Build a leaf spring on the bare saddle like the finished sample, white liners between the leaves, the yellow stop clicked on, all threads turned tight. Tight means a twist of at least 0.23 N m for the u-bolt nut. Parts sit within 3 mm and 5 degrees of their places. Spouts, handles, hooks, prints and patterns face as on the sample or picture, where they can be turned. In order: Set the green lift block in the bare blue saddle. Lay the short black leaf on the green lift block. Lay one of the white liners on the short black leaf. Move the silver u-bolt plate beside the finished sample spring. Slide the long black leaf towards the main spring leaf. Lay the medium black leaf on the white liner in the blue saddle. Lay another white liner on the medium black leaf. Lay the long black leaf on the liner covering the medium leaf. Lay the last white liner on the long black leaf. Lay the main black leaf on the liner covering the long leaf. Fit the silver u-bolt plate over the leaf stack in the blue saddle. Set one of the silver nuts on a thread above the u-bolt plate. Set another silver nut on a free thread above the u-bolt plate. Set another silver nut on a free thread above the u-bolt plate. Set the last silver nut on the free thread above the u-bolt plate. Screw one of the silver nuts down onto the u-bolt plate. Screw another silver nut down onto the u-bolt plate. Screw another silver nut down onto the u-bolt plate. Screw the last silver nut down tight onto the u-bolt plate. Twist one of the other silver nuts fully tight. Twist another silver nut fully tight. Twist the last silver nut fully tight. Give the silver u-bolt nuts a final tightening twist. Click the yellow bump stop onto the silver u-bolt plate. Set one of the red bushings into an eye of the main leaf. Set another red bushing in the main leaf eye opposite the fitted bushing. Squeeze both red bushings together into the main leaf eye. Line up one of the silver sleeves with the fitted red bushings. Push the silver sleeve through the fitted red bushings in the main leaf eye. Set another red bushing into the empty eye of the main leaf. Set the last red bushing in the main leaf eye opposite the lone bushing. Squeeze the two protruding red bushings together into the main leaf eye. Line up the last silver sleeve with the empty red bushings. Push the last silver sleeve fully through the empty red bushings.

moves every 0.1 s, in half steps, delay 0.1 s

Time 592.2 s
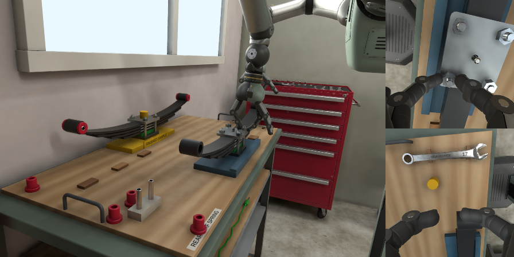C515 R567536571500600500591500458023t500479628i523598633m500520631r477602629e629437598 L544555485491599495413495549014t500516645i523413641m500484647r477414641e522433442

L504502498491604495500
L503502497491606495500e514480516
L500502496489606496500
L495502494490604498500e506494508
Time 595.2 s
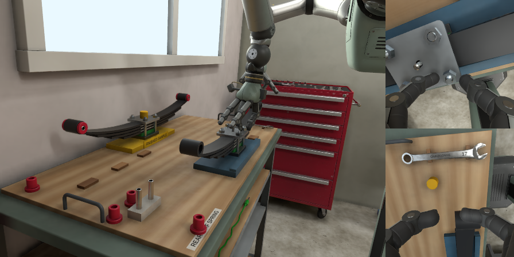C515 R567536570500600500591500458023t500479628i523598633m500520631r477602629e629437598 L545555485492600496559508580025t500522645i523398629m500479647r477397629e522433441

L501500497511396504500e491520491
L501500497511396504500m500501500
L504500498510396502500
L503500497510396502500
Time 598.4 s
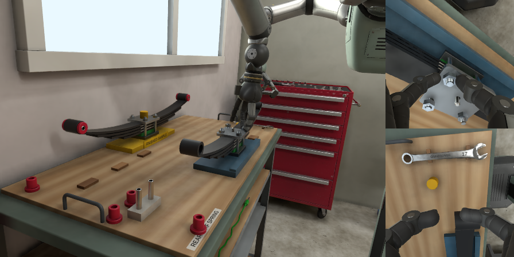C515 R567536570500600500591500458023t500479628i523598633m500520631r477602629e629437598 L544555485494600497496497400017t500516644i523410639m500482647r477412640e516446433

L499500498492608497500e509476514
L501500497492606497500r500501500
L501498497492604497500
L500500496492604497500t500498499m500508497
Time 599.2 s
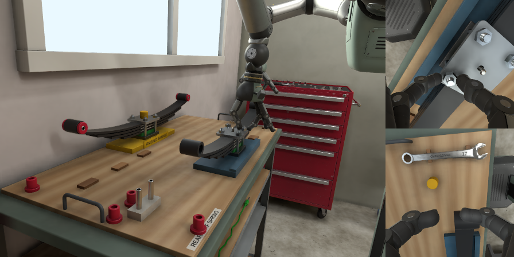C515 R567536570500600500591500458023t500479628i523598633m500520631r477602629e628437598 L544555484493600496401493508016t500517644i523409639m500484647r477413640e520436438

L502500499492606497500t500497499i500497498
L502498499492606497500r500501500
L501498497492604497500e513476514
L499500498492604497500m500507498
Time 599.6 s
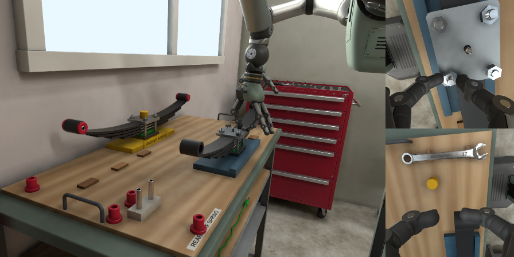C515 R567536570500600500591500458023t500479628i523598633m500520631r477602629e629437598 L544555485493600496437498578015t500517644i523407637m500485646r477414641e522432441

L501500497491604495500r500499500
L501500497491604495500m500506498
L501500497494606496500e503496503
L501500497494606496500r500501500
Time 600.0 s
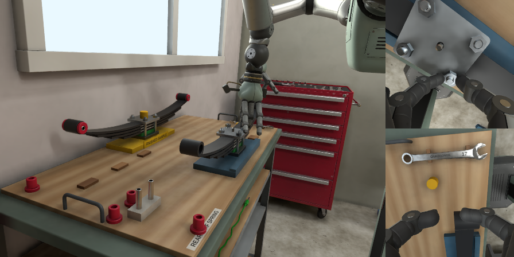C515 R567536570500600500591500458023t500479628i523598633m500520631r477602629e629437598 L544555485493600496511505599013t500516644i523406637m500485646r477412640e524428443

L501500497492604497500e497506499
L501500497492602497500e497508497
L501500497491604495500
L501500497492604497500t500498500m500504499e497504499
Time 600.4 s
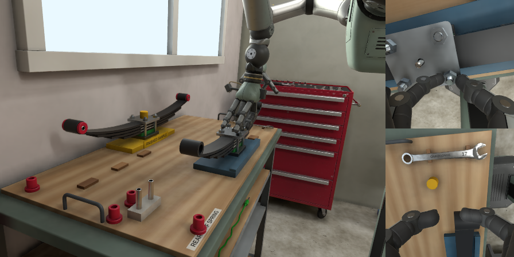C515 R567536570500600500591500458023t500479628i523598633m500520631r477602629e629437598 L544555485493600497579508561013t500516644i523406637m500486646r477414641e525428443

L501500497492604497500t500499500m500501500
L501500497492602497500t500501500m500499500
L501500497492594497500
L502500499494578496500t500501500m500499500
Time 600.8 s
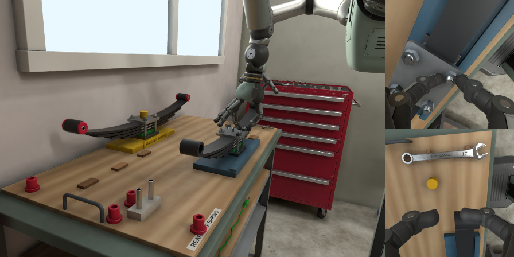C515 R567536570500600500591500458023t500479628i523598633m500520631r477602629e629437598 L544555485493600497600507496015t500517644i523406637m500485647r477413640e525427444

L502500499497544497500t500501500m500499500
L501500497500514500500t500503500m500498500
L501500497500502500500m500498500
Lm500497500
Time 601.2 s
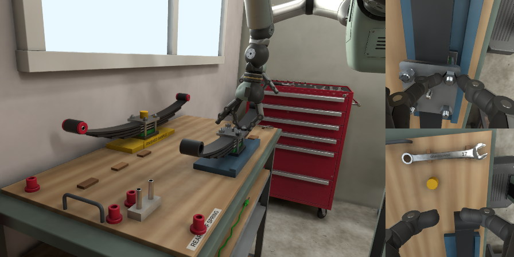C515 R567536570500600500591500458023t500479628i523598633m500520631r477602629e629437598 L544555485493600497591505460019t500519645i523406637m500483646r477413640e527425445

Lt500500499
L501498497502492499500t500499500
L501498497503462501500t500499500
L501500497506430504500i500497498r500496498
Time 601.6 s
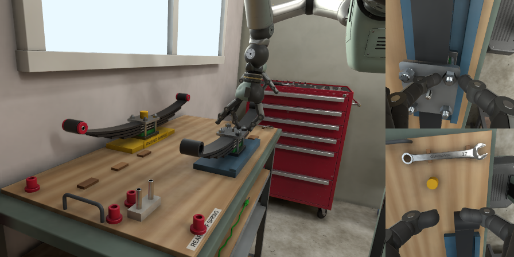C515 R567536570500600500591500458023t500479628i523598633m500520631r477602629e629437598 L544555485493600497594505466022t500520644i523406637m500481646r477413640e526426444

L501500497508408503500t500501500i500494495r500491494
L500498496508398503500i500495496r500489492
L500500496509396505500i500494494r500490493
L501500497509394505500i500496497e490520492
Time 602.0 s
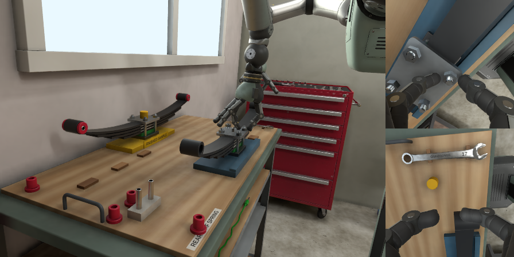C515 R567536570500600500591500458023t500479628i523598633m500520631r477602629e629437598 L544555485493600497593508535023t500520644i523403634m500480646r477404634e522431441

L501498497508396503500i500496496r500497497
L502498499508394503500t500501501
L501500497509394505500i500497497r500499499
L501500497507396506500r500498498
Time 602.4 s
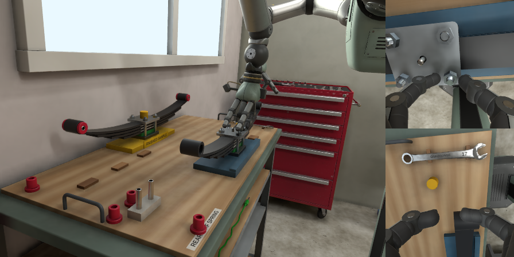C515 R567536570500600500591500458023t500479628i523598633m500520631r477602629e629437598 L544555485493600497539506592023t500521645i523400631m500480646r477402633e520436438

L501500497508396503500r500498498e492520493
L501500497508394503500r500496496
L503500497509394505500r500496496
L500500496509394505500r500496497
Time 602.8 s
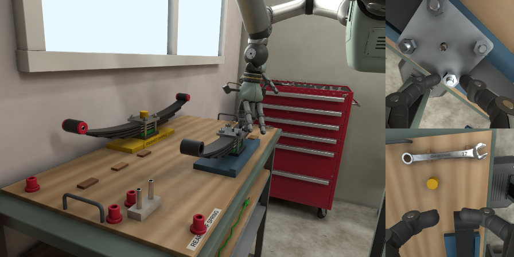C515 R567536570500600500591500458023t500479628i523598633m500520631r477602629e629437598 L544555485493600496461501592025t500523646i523398630m500481646r477403634e518441436

L497500493507394506500e494520492
L490500487505392506500t500496498r500496496e494518492
L496502491508394503500r500497497e493522490
L500500496508394503500t500498499e494522492
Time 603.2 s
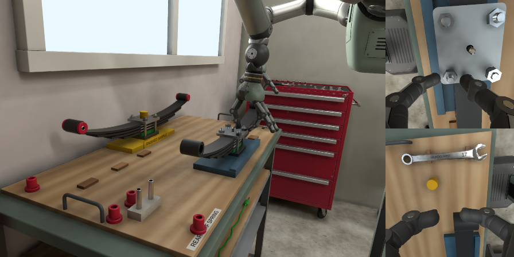C515 R567536570500600500591500458023t500479628i523598633m500520631r477602629e628437598 L544555485493600496407495536024t500522645i523398630m500480646r477400631e516445433

L502500499509394505500
L503498501509394505500i500499499m500502500
L502498499509394505500t500496500m500505500e499510498
L499500498508398503500t500497501e502490504
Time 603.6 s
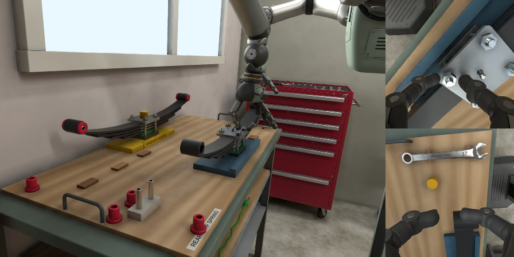C515 R567536570500600500591500458023t500479628i523598633m500520631r477602629e629437598 L544555485493600497410492457022t500520644i523398629m500481646r477398629e515449432

L500500496508406503500t500497501m500499500
L498502496506422504500t500501500m500502499
L500502496503456501500t500496499i500503503m500508498r500504503
Li500505504r500506505
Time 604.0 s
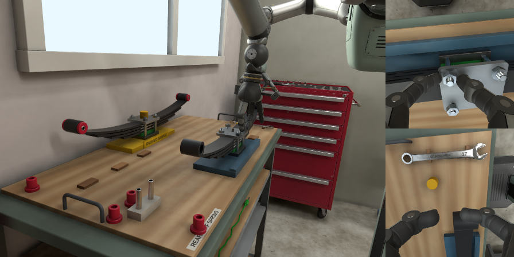C515 R567536570500600500591500458023t500479628i523598633m500520631r477602629e628437598 L544555485493600497454494411018t500518645i523397629m500482646r477398629e515450432

L503500497500498500500i500506505r500506505
Li500506505r500506505e501494502
Lt500497499i500506505m500507498r500506505
Li500507505r500507505
